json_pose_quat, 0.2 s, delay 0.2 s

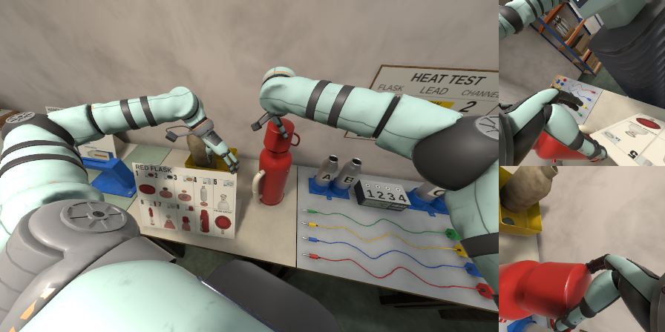R 533 160 415, 27 -31 -91, 75 66 0, 81, tips 13 -12 103, 18 88 105, 4 85 106. L 355 282 343, 0 0 -100, 5 100 0, 76, tips 13 5 104, 18 -83 105, 3 -84 105. Base. Head 27 47. Camera 81 40 741, 59 31 -75, 45 -89 -1
{"right": {"position": [0.533, 0.160, 0.415], "rotation": [0.192, 0.405, 0.890, -0.089], "gripper": 0.081, "thumb": [0.013, -0.012, 0.103], "index": [0.018, 0.088, 0.105], "middle": [0.004, 0.085, 0.106]}, "left": {"position": [0.355, 0.282, 0.343], "rotation": [0.001, 0.024, 1.000, -0.001], "gripper": 0.076, "thumb": [0.013, 0.005, 0.104], "index": [0.018, -0.083, 0.105], "middle": [0.003, -0.084, 0.105]}, "base": [0.000, 0.000, 0.000], "head": [0.466, 0.818]}

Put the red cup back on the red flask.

{"right": {"position": [0.533, 0.160, 0.377], "rotation": [0.192, 0.404, 0.890, -0.089], "gripper": 0.071, "thumb": [0.011, -0.008, 0.103], "index": [0.018, 0.085, 0.106], "middle": [0.004, 0.082, 0.106]}, "left": {"index": [0.018, -0.084, 0.105]}}
